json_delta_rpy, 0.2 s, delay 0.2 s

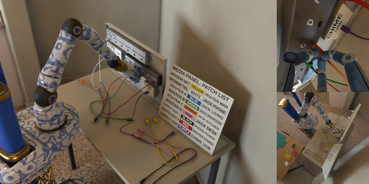R 643 -80 965, 69 -7 -72, -68 27 -68, 7, tips 0 -18 146, 6 1 141, -9 2 143. Base. Camera -570 -1078 2030, 62 50 -60, 63 -78 0

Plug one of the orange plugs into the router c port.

{"arm": {"position": {"x": 6.1, "y": -2.1, "z": 1.6}, "grip": 0.00}, "base": {"forward": -0.4, "left": 0.1, "turn_left": 0.0}}
